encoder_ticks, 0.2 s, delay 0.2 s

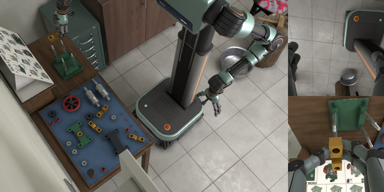R joints -6 55 97 50 -70 -79, 474 -499 1044, 32 -4 -95, 9 100 -1, 15, tips 0 -16 145, 12 15 146, -12 16 147. L joints -57 21 118 13 -60 101, 94 313 872, 0 0 -100, 0 -100 0, 126, tips 0 75 145, 12 -74 147, -12 -74 147. Torso joints 932. Base. Camera 897 623 2446, -32 -33 -89, -74 67 2
1982,2669,3147,2621,1253,1150,15,0,-16,145,12,15,146,-12,16,147,1405,2290,3385,2200,1366,3198,126,0,75,145,12,-74,147,-12,-74,147,932,0,0,2048

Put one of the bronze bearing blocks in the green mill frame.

1982,2670,3149,2620,1253,1152,1,0,3,136,12,0,140,-12,-2,139,1406,2290,3384,2202,1367,3198,126,0,75,145,12,-74,147,-12,-74,147,932,0,0,2048
